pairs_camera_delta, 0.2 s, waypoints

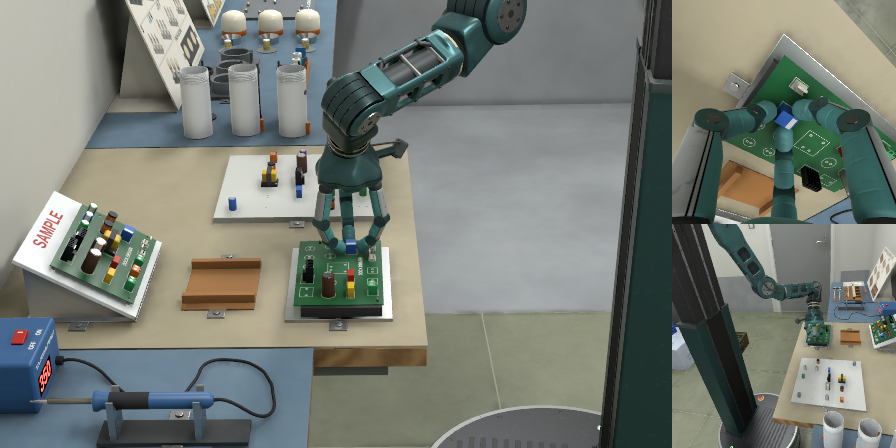R 20 23 1617, 2 90 43, 10 43 -90, 19, tips 0 -17 152, 16 9 153, -16 9 152. Base. Camera 749, -2 -90 -43

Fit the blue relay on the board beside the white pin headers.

position x=+0 y=+0 z=+0 grip=+8 thumb thumb_x=+0 thumb_y=-4 thumb_z=+0 index index_x=+4 index_y=+2 index_z=+0 middle middle_x=-4 middle_y=+2 middle_z=+0 | base forward=+0 left=+0 turn_left=+0.0
